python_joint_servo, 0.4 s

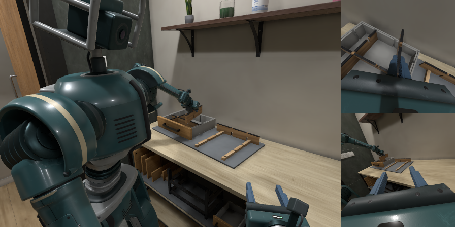R joints 29 13 -21 80 -70 78 -76, 473 1 1048, -11 99 1, 99 11 0, 60. L joints 77 126 -113 99 23 -38 -81, 133 787 981, 19 76 -62, 97 -24 0, 7. Torso joints 475. Base. Camera 390 -448 1411, -32 89 -34, 95 32 -5
right.servo_j([0.509, 0.232, -0.372, 1.405, -1.228, 1.363, -1.333])
right.gripper.move(0.060)
left.servo_j([1.345, 2.194, -1.975, 1.732, 0.405, -0.658, -1.420])
left.gripper.move(0.007)
torso.move(0.475)
base.move(0.000, 0.000, 0.000)

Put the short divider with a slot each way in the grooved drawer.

right.servo_j([0.509, 0.233, -0.372, 1.405, -1.228, 1.363, -1.332])
left.servo_j([1.293, 2.234, -2.040, 1.509, 0.375, -0.164, -1.543])
left.gripper.move(0.000)
